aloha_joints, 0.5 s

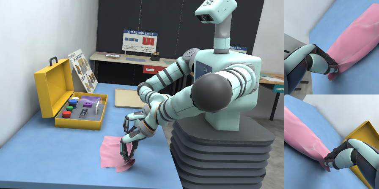R joints 58 19 -76 115 48 -135 141, 417 28 37, 28 -1 -96, 96 -3 28, 0, tips 14 33 105, 20 41 105, 3 38 105. L joints 82 71 -103 132 47 -74 124, 424 211 29, -2 0 -100, -100 1 2, 0, tips 12 -32 106, 17 -44 106, 3 -42 106. Torso joints 225. Base. Camera 521 972 488, -15 -95 -28, -99 13 11
[1.434, 1.246, -1.801, 2.309, 0.815, -1.293, 2.165, 0.00, 0.012, -0.032, 0.106, 0.017, -0.044, 0.106, 0.003, -0.042, 0.106, 1.012, 0.327, -1.319, 2.004, 0.839, -2.351, 2.462, 0.00, 0.014, 0.033, 0.105, 0.020, 0.041, 0.105, 0.003, 0.038, 0.105, 0.225, 0.000, 0.000, 0.000]

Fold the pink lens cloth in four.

[1.515, 1.286, -1.775, 2.296, 0.913, -1.241, 2.062, 0.00, 0.014, -0.051, 0.099, 0.016, -0.031, 0.101, 0.004, -0.035, 0.102, 1.072, 0.345, -1.181, 1.979, 1.039, -2.325, 2.373, 0.00, 0.014, 0.051, 0.098, 0.017, 0.032, 0.101, 0.004, 0.033, 0.102, 0.225, 0.000, 0.000, 0.000]
